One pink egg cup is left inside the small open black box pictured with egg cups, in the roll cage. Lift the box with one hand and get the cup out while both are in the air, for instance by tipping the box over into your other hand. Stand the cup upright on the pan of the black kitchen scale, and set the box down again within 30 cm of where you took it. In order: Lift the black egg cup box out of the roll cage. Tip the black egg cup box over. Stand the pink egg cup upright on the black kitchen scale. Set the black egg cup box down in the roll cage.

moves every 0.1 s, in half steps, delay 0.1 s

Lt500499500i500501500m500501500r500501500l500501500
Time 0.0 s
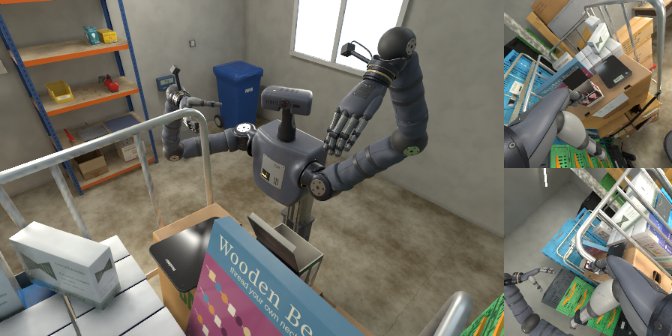C537 R463601455593500464464502407096t515488623i521606624m504606625r487607622l472604602e410678514 L550585393500600500574500567096t515512623i521394624m504394625r487393622l472396602e609604423

R504498499499502503500 L502502493499494503500t500491501i500509501m500509500r500509500l500507504
R508494497499504503500 L502506482500486506500t500489501i500513501m500512500r500512500l500508504
R515488495498506505500 L505512471500478513500t500485501i500514501m500512500r500512500
R520486491496510508500 L507516459499472517500t500487500i500512500m500512500r500512500l501507503
R522484490497510510500 L508518455498470518500t500498500i500501500m500501500r500507500l501506503
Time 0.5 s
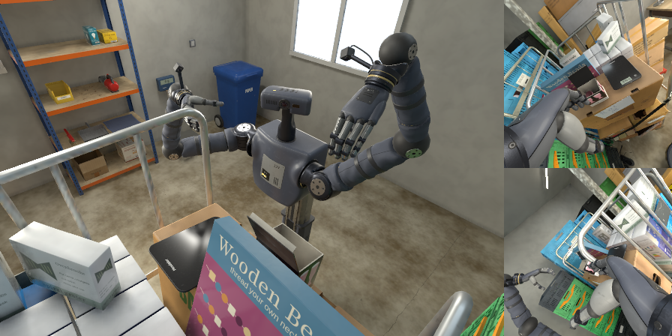C537 R465599454592502460460499408096t515488623i521606624m504606625r487607622l472604602e410675514 L550587388493600499565505576075t515498624i521409626m504407625r488406622l472404606e611605422

R523484492497510510500 L506516456498468518500t500489500i500506500m500504500r500507500l500509502
R520486491498510507500 L504516456499468517500t500496500i500503500m500504500l500504501
R518486492496510508500 L503518459499468517500t500496500m500505500l500503500
R518484492496510508500 L501518460498468518500t500499500m500501500
R521484493497512510500 L500518458498468518500t500488499i500506500m500503500l499498499
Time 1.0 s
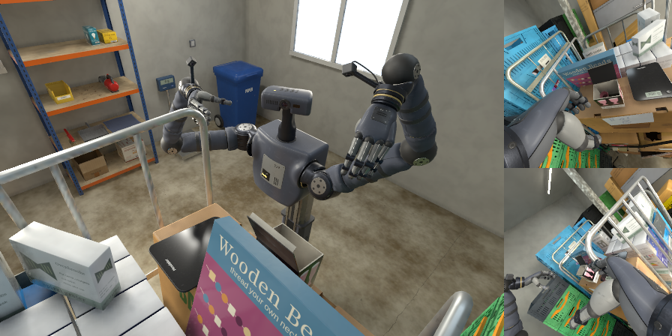C537 R471595451587508451452493413096t515488623i521606624m504606625r487607622l472604602e410667513 L551592375477597494537514592060t515490625i521416626m504414625r488415622l473416611e617611421

R523486492497512510500 L500518458500468519500t500501500i500500499m500502500
R523486492496510508500 L500520458500468519500i500499500
R522484490496510508500 L498520458500468519500
R520484491497510510500 L497520459500468519500
R520484491497510510500 L495520460500470519500
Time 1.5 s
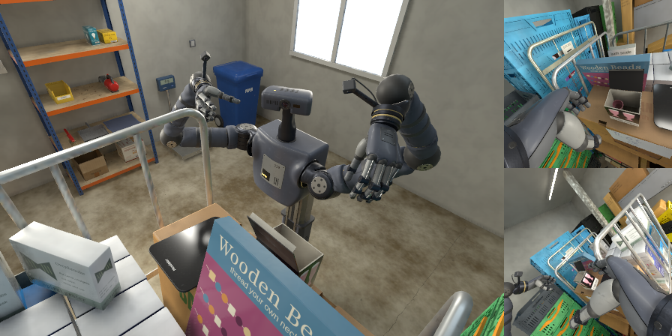C537 R477591448581514442444486418096t515488623i521606624m504606625r487607622l472604602e411658512 L551597363463592485504518598060t515490625i521416626m504415625r488415622l473417611e621615420

R520486491496510508500 L493522460500470519500
R521486493496510508500 L491522461502468518500
R523486492498510507500 L487522462502468518500
R520484491498510507500 L483522463502468518500
R520484491497510510500 L481526464504468518500e486496484
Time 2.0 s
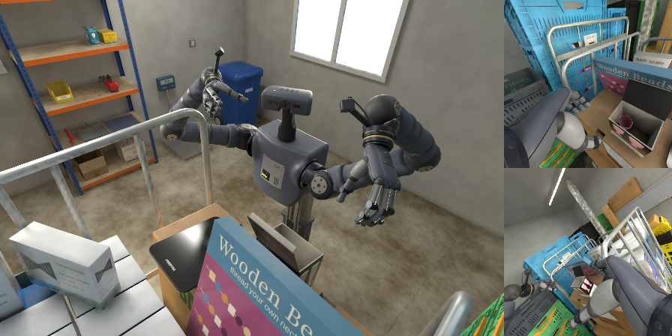C537 R482587446573518435438479424096t515488623i521606624m504606625r487607622l472604602e413648510 L548603352454584473472515595060t515491625i521416626m504415625r488415622l473417611e621615420

R520484491497510510500 L477526463506470519500e481496475
R522486490496510508500 L473528463506470519500e475488481
R520486491496510508500 L470526468506470517500e471484483
R517488494496510508500 L468524475507474514500e470488474
R513490495498508505500 L470518481506480513500e473492476
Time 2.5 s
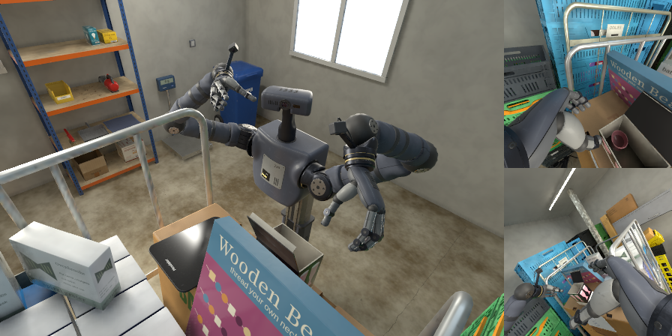C537 R488583443565522427433471431096t515488623i521606624m504606625r487607622l472604602e417639508 L540610342449578464445503583060t515491625i521416626m504415625r488415622l473417611e615612415

R509494497499504504500 L477516487505484509500
R506496498499502503500 L487510492504490505500
hold
L498500501
hold
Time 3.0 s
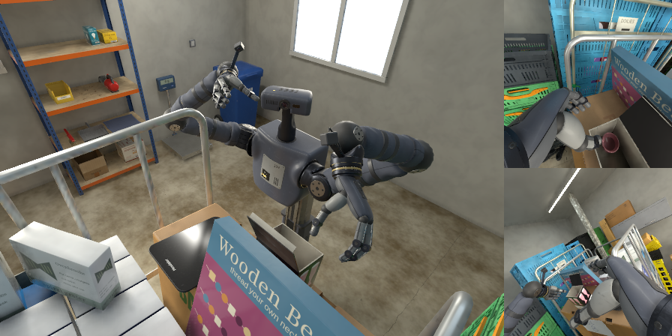C537 R489582442562522425432469434096t515488623i521606624m504606625r487607622l472604602e419635508 L536613339448576461436496577060t515491625i521416626m504415625r488415622l473417611e609610411

Lt500499500m500501500r500501500l499495499
R500500500 L494508496t500491500i500509500m500509500r500509500l499502498
L483522487t500488500i500511500m500512500r500512500l499505499
L474536479t500489500i500512500m500512500r500512500l500507499
L468544475t500496499i500502499m500501499r500506500l500507499
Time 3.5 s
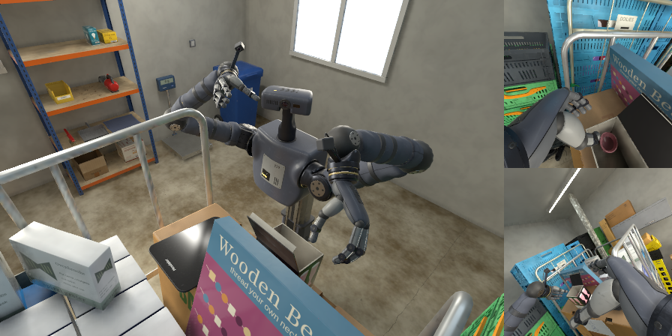C537 R489582442562522425432469434096t515488623i521606624m504606625r487607622l472604602e419635508 L533616337448576461437496577042t515482625i521424626m504425625r488424622l472420610e609610410

L468546475t501485497i500508499m500504499r500503500l500506500
L472540480t500500499i500502500m500501500
L478530486t501490498i500508499m500505499l500502500
L486522490t499505501i500499500m500501500
L492512494t500495500i500503500m500501500
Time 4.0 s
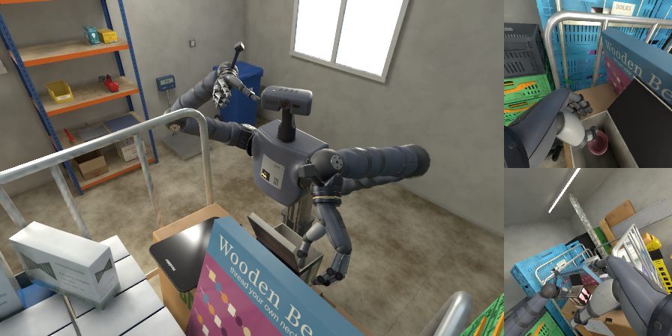C537 R489582442562522425432469434096t515488623i521606624m504606625r487607622l472604602e419635508 L526627331448577461437496577026t516472623i521433625m504430624r488429622l472427609e604611406

L497504499t499505502i500497501m500499501
hold
hold
Lt500499500i500501500m500501500r500501500l500501500
Lt500494500i500506500m500505500r500505500l500505500
Lr500505500
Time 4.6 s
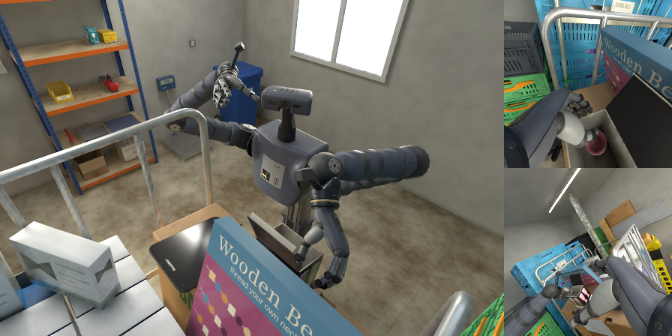C537 R489582442562522425432469434096t515488623i521606624m504606625r487607622l472604602e419635508 L525628331448576461437496577031t515476625i521431626m504429625r488429622l472427609e604611405

Lt500495500i500506500m500505500r500505500l500505500
Lt500495500i500506500m500505500r500505500l500505500
Lt500495500i500506500m500505500r500505500l500505500
Lt500495500i500506500m500505500r500505500l500505500
Lt500495500i500506500m500505500r500505500l500505500
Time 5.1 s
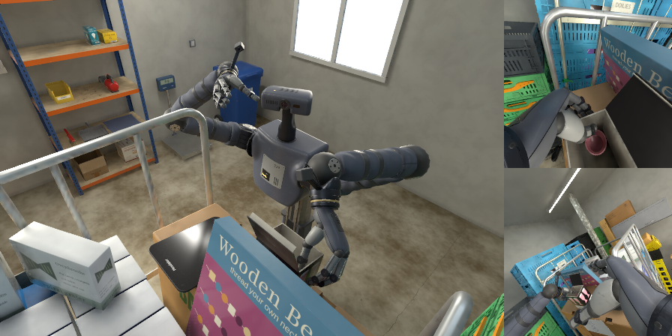C537 R489582442562522425432469434096t515488623i521606624m504606625r487607622l472604602e419635508 L525628331448576461437496577013t515467625i521440626m504437625r488437622l472436609e604611405

Lt500495500i500506500m500505500r500505500l500505500
Lt500495500i500506500m500505500r500505500l500505500
Lt500495500m500505500r500505500l500505500
Lt500500499i500502499m500505500r500505500l500505500
Lt501491497i499507497m500502499r500508500l500508500
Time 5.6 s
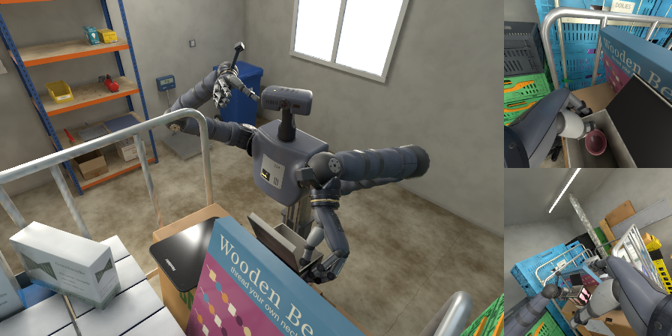C537 R489582442562522425432469434096t515488623i521606624m504606625r487607622l472604602e419635508 L525628331448576461437496577001t515462625i521447627m504445626r488445622l472443609e604611405

Lt502477491i499514495m500504497
Lt504464483i498517493m500506496r501507498
Lt506462480i498517491m500506496
Li497518491
Lt505463481m501505497
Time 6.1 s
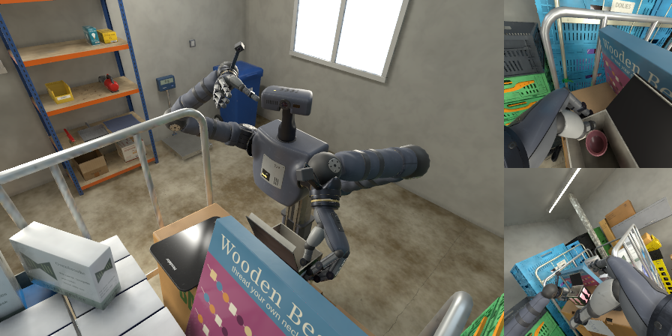C537 R489582442562522425432469434096t515488623i521606624m504606625r487607622l472604602e419635508 L525628331448576461437496577000t516462625i523450626m504449624r487450623l472451609e604611405

Lt504465482i497521490
hold
hold
Lt503466482
hold
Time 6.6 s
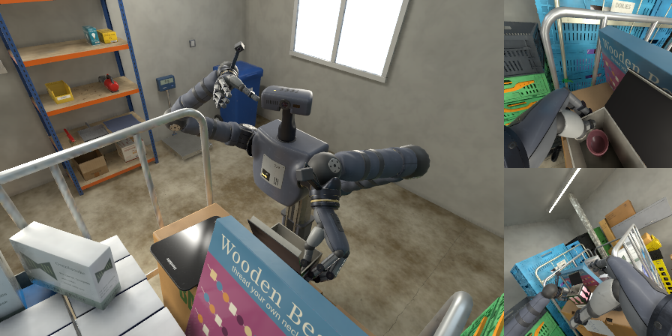C537 R489582442562522425432469434096t515488623i521606624m504606625r487607622l472604602e419635508 L525628331448576461437496577000t516460624i521448626m504448624r488450622l472451609e604611405

hold
hold
R506492487501506502500 L509488508
R512484473501510504500 L517476518
R521478457502516506500 L517462532499502503500
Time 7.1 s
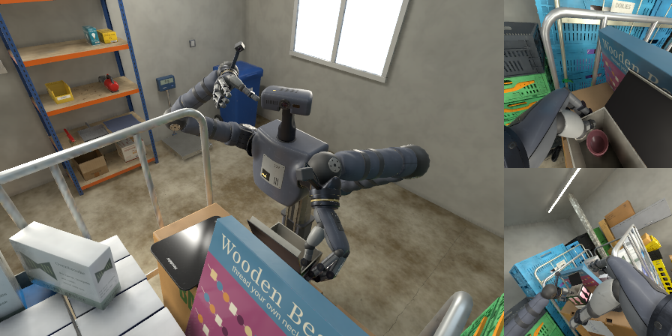C537 R489581441561523424431469435096t515488623i521606624m504606625r487607622l472604602e420633507 L526627331449577461437496577000t516460624i521448626m504448624r488450622l472451609e604611405

R526474445503520508500 L512454547499504504500
R527476436501524510500 L499450559498508507500
R524482433499526511500e554444479 L480446566497512510500e510504505
R515492433497526510500e550448491 L469444565496514514500e504504499
R507500434494526508500 L465442558497516516500
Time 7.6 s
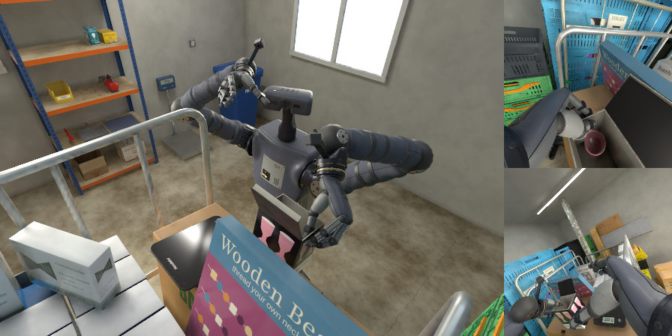C537 R495576425543528414422464449096t515488623i521606624m504606625r487607622l472604602e432619501 L526615345442573463442495581000t516460624i521447626m504448624r488450622l472451609e608610410

R503512440492524509500 L461438553497520516500
R498522446492522509500 L459436548498522518500
R493530449490522508500e521492482 L459434541496522520500
R493534454490520508500e520486495 L458436538496524520500
R491536463492516507500e514490497 L462442530498522518500
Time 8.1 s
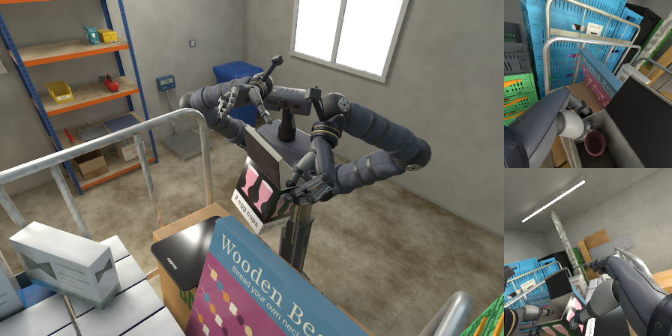C537 R495580408520525405416454470096t515488623i521606624m504606625r487607622l472604602e442613496 L515597359426561473458489590000t516460624i521447626m504448624r488450622l472451609e607608412

R488534472493512504500e508494499 L467450522497518516500
R490526482492508503500e508492504 L474464515498514511500
R494518487494506502500e506492504 L482476510499510509500
R496510495e504496501 L491488505
Re501498502
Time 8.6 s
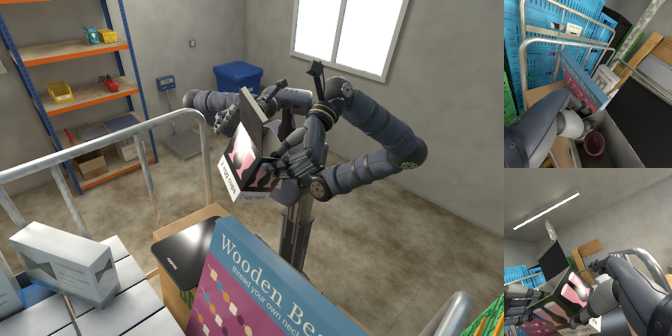C537 R492587400509519402416449483096t515488623i521606624m504606625r487607622l472604602e445611496 L506585365415551484475487596000t516460624i521447626m504448624r488450622l472451609e604607411

L503498501
hold
hold
hold
R501502489504498499500
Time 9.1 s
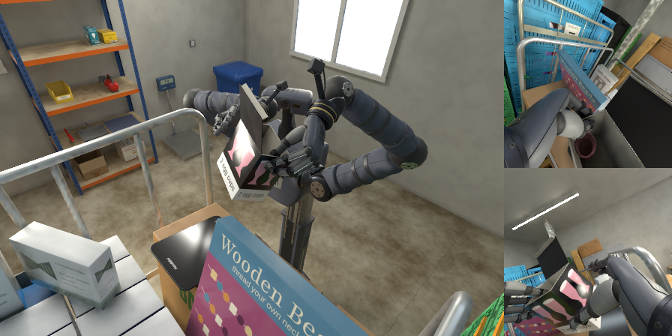C537 R492588400509519402416449483096t515488623i521606624m504606625r487607622l472604602e445610496 L506585366415550485475487596000t516460624i521447626m504448624r488450622l472451609e604607411

R501504478507496496500
R503504472509496495500
R503504472509494495500
R502504474509494495500
R501502478507496496500
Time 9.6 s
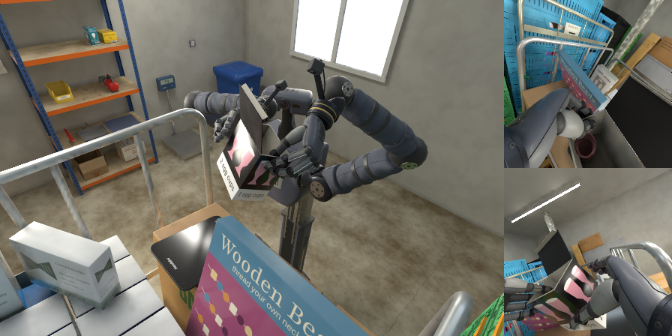C537 R492589394513524404415453477096t515488623i521606624m504606625r487607622l472604602e446612493 L506585365415550485475487596000t516460624i521447626m504448624r488450622l472451609e604607411

R501502485505498496500
R501500491503498497500
R501500496
hold
hold
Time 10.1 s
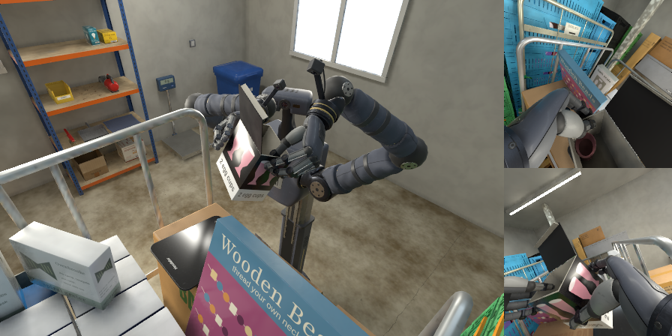C537 R493590390516528405414457473096t515488623i521606624m504606625r487607622l472604602e447612490 L506585365415550484475487596000t516460624i521447626m504448624r488450622l472451609e604607411

hold
Rt497504500i501502499m500491501r500493501
Rt493512502i501491503r499491502
Rt495523504i503491503m499491501r496491502
Rt499521503i503491503m498495502r496491501
Rt502522502i503491502m498495502r497491501
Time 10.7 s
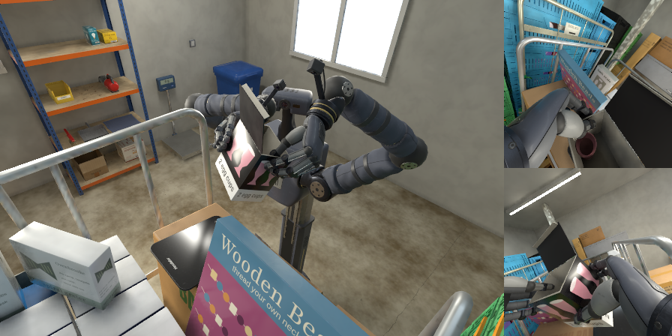C537 R493590390516528405414457473087t509497625i523602626m503597626r485598624l472604602e447612490 L506585365415550484475487596000t516460624i521447626m504448624r488450622l472451609e604607411

Rt501521501i503490502r497491501 L500500500500502500500
Rm498493501r497491501
Rt499520501i502494501r497491501
Rr497491501
Ri501496501r497491501 L501498502
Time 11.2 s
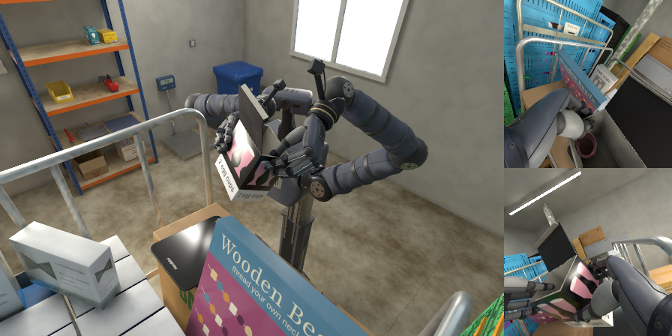C537 R493590390516528405414457473083t510498625i525599626m501595628r482596624l470604602e447612490 L506585365415550485476487596000t516460624i521447626m504448624r488451622l472451609e604607411

hold
hold
R500500500502500499500 L501500502t503474488i498517493m500504498r501503498
Lt501491497i499506498m500501499r500501500
Lt500501500i500499500m500499500r500499500l500499500
Lt500502500i501498500m500498500r500498500l500497500
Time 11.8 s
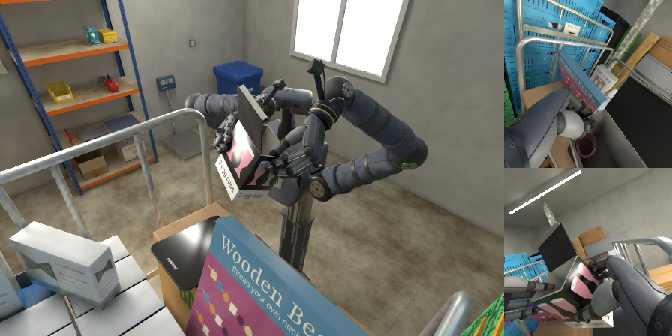C537 R493590390516529406414457472084t510499625i525600626m500595628r481596624l470604603e447612490 L506585365415550485476487596000t516460624i520447626m504448624r488450622l472451609e604607411

L501498502t500503500i501495501m500497500r500496500l500496500
Lt500504500i500495500m500496500r500495500l499495500
Lt500511500i500488499m500488501r500484501l498484501
Lt499518500i500483499m500484501r500480500l499477500
Lt499524500i500481499m500474501r500473499l501474500
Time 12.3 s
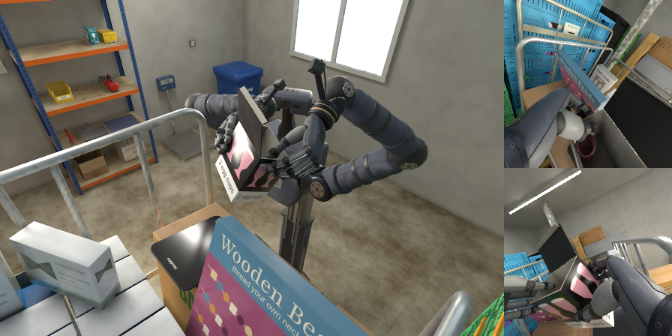C537 R493590390516529406414457472083t509499625i526599626m500595628r481595624l470604603e447612490 L506584366415550485476487596011t516466625i521440627m504442624r488443623l471443610e604607411

Li500482499l501483500
Ll501488499
Ll501494499
Lr500499500
hold
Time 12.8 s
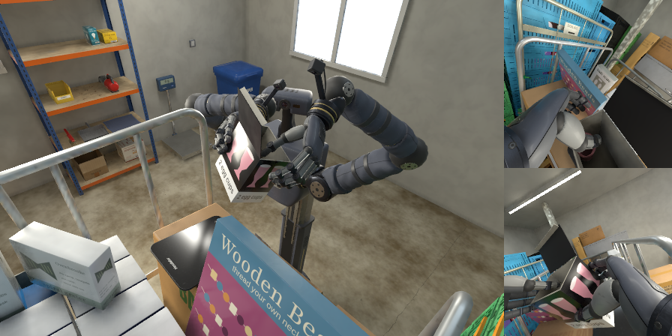C537 R493590390516529406414457472083t509499625i526599626m500595628r481595624l470604603e447612490 L506584365415550485476487596059t515490625i521416625m504416625r488416622l472415609e604607411

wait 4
L503498501
hold
L503498501
L511492502
L523486505
L537478509
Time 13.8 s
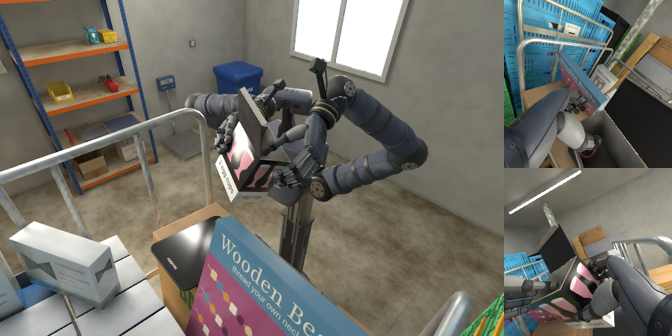C537 R493590390516529406414457472083t509499625i526599626m500595628r481595624l470604603e447612490 L507584366415550485476487596060t515490625i521415625m504416625r488416622l473414609e604607411

L546474510
L541476509
L530484507
L514490504
hold
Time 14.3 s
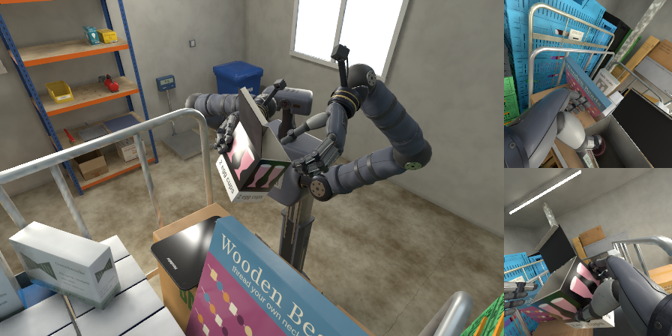C537 R493590390516529406414457472083t509499625i526599626m500595628r481595624l470604603e447612490 L518578368415550485476487596060t515490625i521415625m504416625r488416622l473414609e608608413

hold
hold
Lt500503500i500507500m500493500r500507500l499505500
Li501508501r499510501l498514502
Li501515499r498514498l498514502
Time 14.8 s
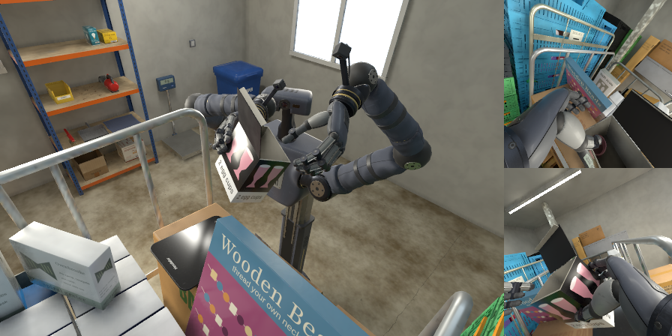C537 R493590390516529406414457472083t509499625i526599626m500595628r481595624l470604603e447612490 L518578367415550485476487596060t515490625i521416625m504416625r488416622l473414609e608608413

Li501514498r499514497l499513500
Li500514497r500514496l500513499
Li500514496r501513495l502513499
Li499513495r502513495l503512498
Li499513495r502512494l504511497
